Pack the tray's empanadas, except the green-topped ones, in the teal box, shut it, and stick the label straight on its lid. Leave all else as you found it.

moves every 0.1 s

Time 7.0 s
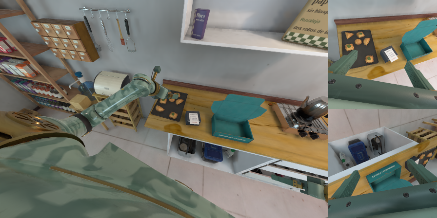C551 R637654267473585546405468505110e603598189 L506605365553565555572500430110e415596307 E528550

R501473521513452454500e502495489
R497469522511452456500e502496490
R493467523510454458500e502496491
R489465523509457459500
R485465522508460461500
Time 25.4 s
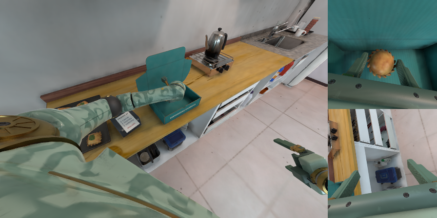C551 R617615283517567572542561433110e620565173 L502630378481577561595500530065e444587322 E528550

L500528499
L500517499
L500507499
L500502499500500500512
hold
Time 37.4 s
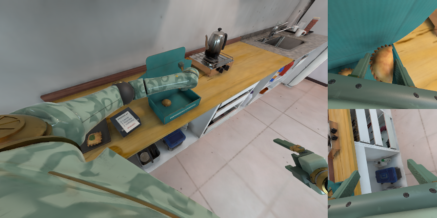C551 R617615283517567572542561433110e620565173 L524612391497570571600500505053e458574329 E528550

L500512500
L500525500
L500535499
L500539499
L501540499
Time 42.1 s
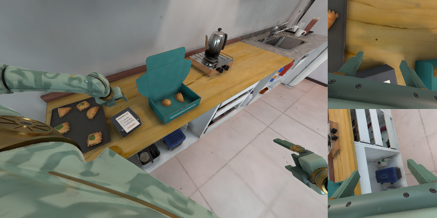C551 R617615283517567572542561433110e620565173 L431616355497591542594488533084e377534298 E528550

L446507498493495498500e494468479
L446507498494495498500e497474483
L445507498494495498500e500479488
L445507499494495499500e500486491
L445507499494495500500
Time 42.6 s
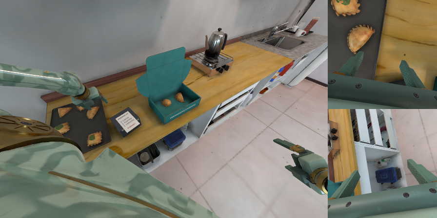C551 R617615283517567572542561433110e620566173 L401619355497595531589488543084e375521290 E528550

L445506498494495500500
L445506498494495500500
L445505499494495500500
L445505499495496501500
L445505498495496501500
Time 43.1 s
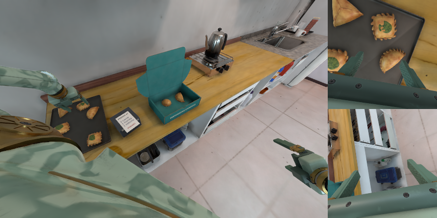C551 R617615283517567572542561433110e620565173 L372622354495598521585493552084e375521288 E528550

L445505498494495501500
L446505498494495501500
L453505498495496502500
L464503498497497502500
L480501499498498501500
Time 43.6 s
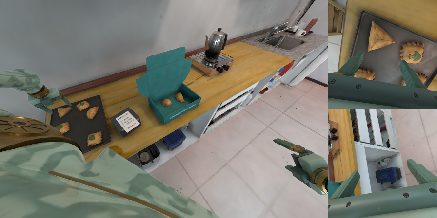C551 R617615283517567572542561433110e620565173 L346624353493599512581499559084e374530291 E528550

L493500499
hold
hold
L496506508
L491513516
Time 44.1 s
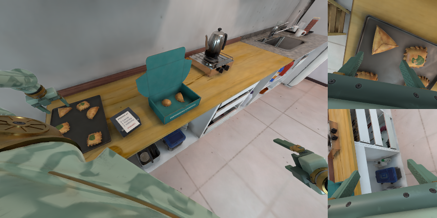C551 R617615283517567572542561433110e619566174 L343625355493599511580499559084e375533293 E528550

L490522518
L491526515
L495523509
L498518502
L499514499
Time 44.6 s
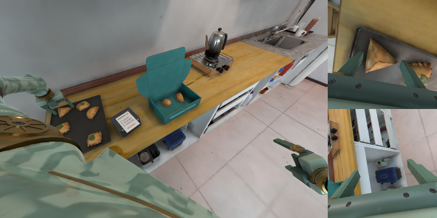C551 R617615283517567572542561433110e620565173 L340636361493599511581499559084e379548302 E528550

L500510499
L500505500
hold
hold
L501503501
L501501501500500499497
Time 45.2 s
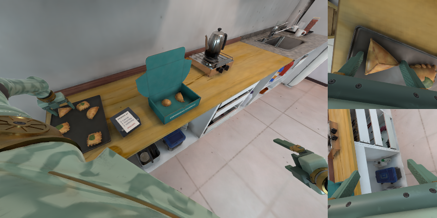C551 R617615283517567572542561433110e619566173 L340638361492599511580500559084e380549303 E528550

hold
hold
L500501500501500500497
hold
L501501500500500500497
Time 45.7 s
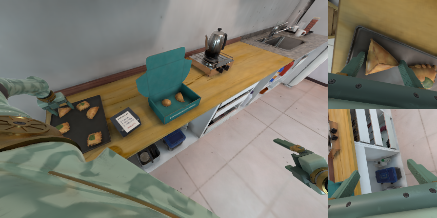C551 R617615283517567572542561433110e619566173 L340638361492599511580500560075e380549302 E528550

hold
L501501500500500499497
hold
L500501500500500500497
hold
hold
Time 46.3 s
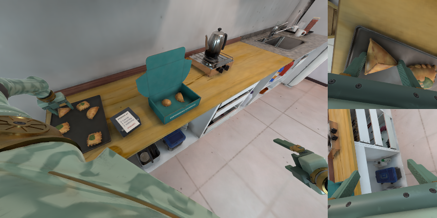C551 R617615283517567572542561433110e619565173 L340638361492599511580500560071e380549303 E528550

L501498501
L500487501
L501473500501500500497
L510466498501501500500
L522466498500503500500
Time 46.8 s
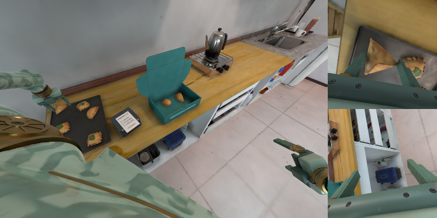C551 R617615283517567572542561433110e620565173 L342629361492599512581500559070e377541298 E528550

L537473497499504500500
L549481495499504501500
L554487494500505501500
L556490494500505500500
L557492494500505500500
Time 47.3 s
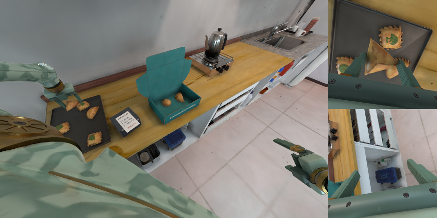C551 R617615283518567572542561433110e620566173 L369619358491599511586502552070e374527291 E528550

L557493494500504500500e500494497
L557494494500504500500
L556493494500504500500
L556493494500504500500
L556494495501504501500
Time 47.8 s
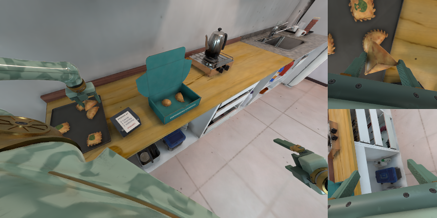C551 R617615283518567572542561433110e620565173 L399616354490599512589503545070e375526291 E528550

L556494496501504501500
L555493496501503500500
L555492496502503500500
L555492496502502501500
L556493496502502501500
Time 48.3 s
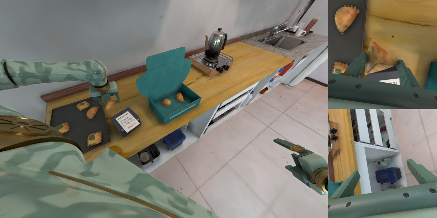C551 R617615283518567572542561433110e620565173 L429612352489598516592504540070e378538300 E528550

L556493497502502500500
L555493498502502500500e528545529
L555493499502502501500e535541531
L556495500502502501500
L556497501501502500500
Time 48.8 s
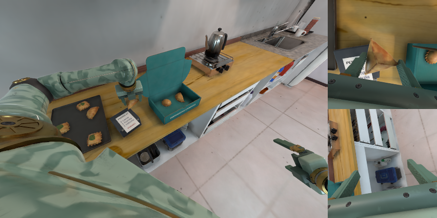C551 R617615283518567572542561433110e620566173 L459610351488597519593504536070e395561316 E528550

L556498502
L556499503500501499500
L557502504499502498500
L556504505498502497500
L555506507498502497500
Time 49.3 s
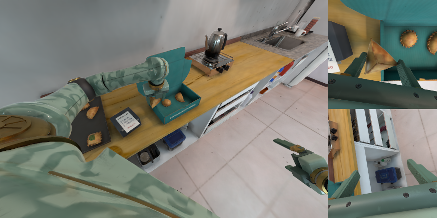C551 R617615283518567572542561433110e619566173 L490611353491598517594503533070e422570328 E528550

L554508508497502496500
L547508507497502496500e544513502
L536507506497502497500e535512499
L520505504
hold
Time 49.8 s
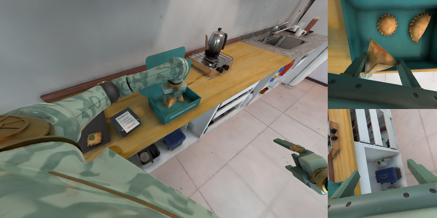C551 R617615283517567572542561433110e619565173 L509614356495599513595501530070e443574330 E528550

hold
hold
hold
hold
L499511500
